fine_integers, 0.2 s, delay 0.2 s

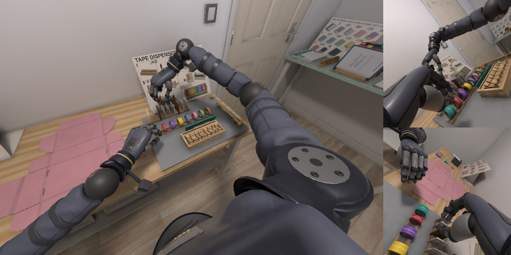R 581 -203 165, 2 14 -99, 11 98 14, 14, tips 15 32 124, 24 62 126, 6 61 125, -10 40 66, -22 39 60. L 437 -105 119, 40 -59 -70, -41 57 -71, 6, tips 15 -36 125, 21 -57 125, 4 -57 125, -13 -58 122, -28 -59 109. Base. Head -34 49. Camera 115 -44 514, 55 -37 -75, -57 -83 0
58126,-20326,16523,1678,31207,2212,1442,1524,3217,12436,2369,6180,12582,624,6137,12546,-1010,4017,6637,-2157,3857,5980,43673,-10453,11895,-8177,25833,-10850,550,1512,-3648,12461,2100,-5700,12547,406,-5697,12528,-1250,-5764,12186,-2787,-5909,10948,0,0,0,-6005,8483

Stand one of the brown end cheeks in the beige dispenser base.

62076,-19288,13287,1565,31234,1966,1455,1526,3204,12436,2377,6179,12522,638,6138,12542,-1020,3962,6644,-2133,3854,5985,43694,-10445,11907,-8174,25835,-10856,502,1518,-3652,12464,2098,-5689,12522,408,-5603,12512,-1247,-5831,12173,-2780,-5905,10949,2,0,0,-5989,8483
